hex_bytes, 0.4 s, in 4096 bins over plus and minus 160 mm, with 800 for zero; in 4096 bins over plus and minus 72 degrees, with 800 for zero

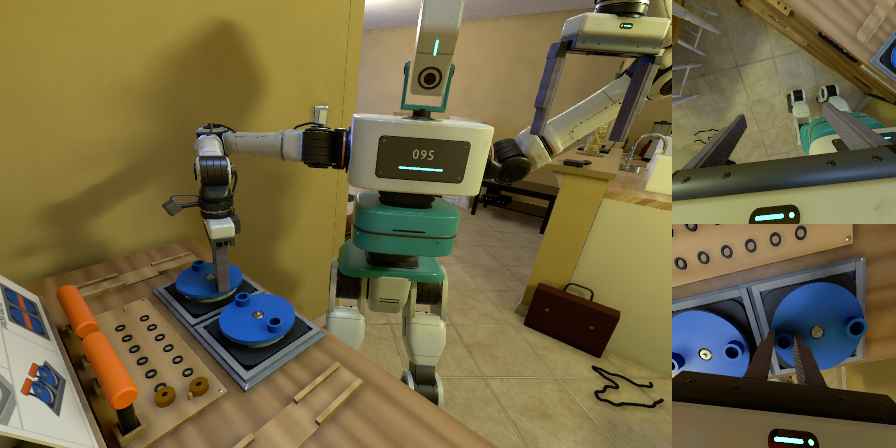R -235 409 622, 0 100 0, -47 0 88, 30. L 419 23 560, 0 100 0, -100 0 3, 128. Base. Camera 1272, 3 37 93, 100 -7 0

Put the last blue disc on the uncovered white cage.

800800800800800800A61800800800800800800000800800800
